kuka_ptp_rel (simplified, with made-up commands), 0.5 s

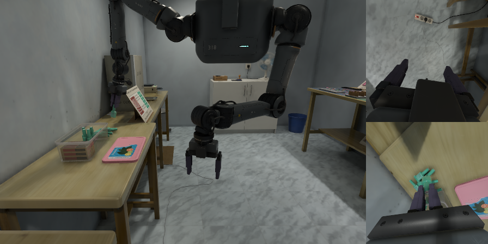R joints -13 128 -84 125 13 -13 94, 66 -632 163, 8 -25 -96, 2 97 -25, 14. L joints 8 -6 -39 86 -1 -96 40, 390 -38 14, 0 0 -100, 0 -100 0, 94. Torso joints 441. Base. Camera 1043 107 408, -91 -30 -29, -31 95 -1

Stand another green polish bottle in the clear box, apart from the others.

R: PTP_REL {A1 -10.87, A2 6.05, A3 11.73, A4 -5.90, A5 -0.72, A6 19.38, A7 -43.55}
R: GRIP(13.0)
L: PTP_REL {A1 -0.03, A2 0.01, A3 -0.02, A4 0.09, A5 0.01, A6 -0.07, A7 0.01}
